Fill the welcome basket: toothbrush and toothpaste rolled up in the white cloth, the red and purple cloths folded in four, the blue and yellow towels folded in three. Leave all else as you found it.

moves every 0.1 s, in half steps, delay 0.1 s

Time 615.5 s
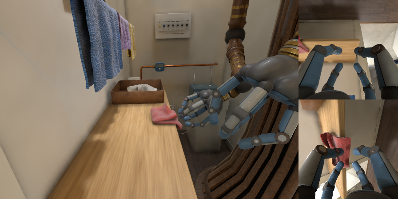C521 R540585406417556502538559429044t500468679i532500679m500532679r468500679e628498493 L546549324447585500559537429056t500538679i538500679m500462679r462500679e663454267

hold
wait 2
R500500502
hold
R500500502
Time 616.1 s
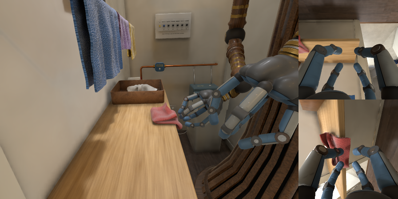C521 R540585406417556502539559429044t500468679i532500679m500532679r468500679e628498493 L546549324447585500559537429056t500538679i538500679m500462679r462500679e663454267

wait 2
R500500500500500502500t500497500i503500500m500503500r498500499
R500502500499500504500
R502504502499500506500t500495500i506500500m500506500r495500500
R500504502501500506500t500498500i503500500m500503500r497500500
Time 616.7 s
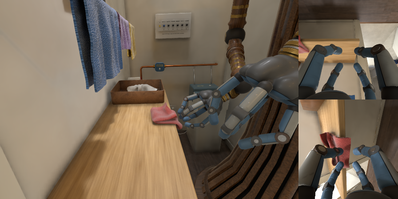C521 R540585406416554501537560429049t500465679i534500679m500534679r466500678e628498492 L546549324447585500559537429056t500538679i538500679m500462679r462500679e663454267

R500502502501498506500t500494500i506500500m500506500r494500500
R500502502498500508500t500497500i503500500m500503500r497500500
R498504502500500508500t500494500i507500500m500507500r493500500
R496504501500500510500t500498500i503500500m500503500r497500500
